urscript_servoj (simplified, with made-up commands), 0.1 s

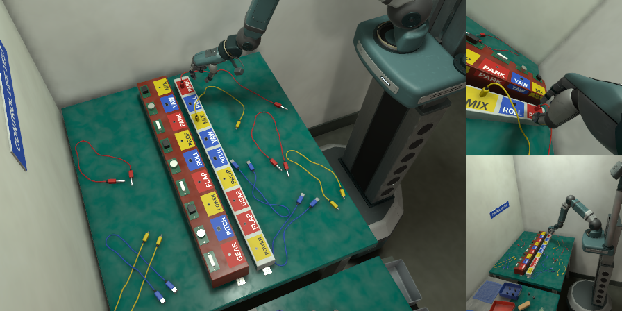R joints 29 53 110 -33 -2, 580 -274 135, 19 -13 -97, 86 -45 22, 14, tips 15 26 124, 15 67 125, 6 44 75. Torso joints 783. Base. Camera 879 729 1226, -21 -51 -83, -92 38 0
servoj([0.5094, 0.9227, 1.9266, -0.5806, -0.0331])
rq_move(217)
set_thumb([0.015, 0.026, 0.124])
set_index([0.015, 0.067, 0.125])
set_middle([0.006, 0.044, 0.075])
set_torso([0.783])
set_base([0.000, 0.000, 0.0000])

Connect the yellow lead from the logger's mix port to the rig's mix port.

servoj([0.4837, 0.9031, 2.0528, -0.6475, 0.1158])
set_middle([0.006, 0.043, 0.075])
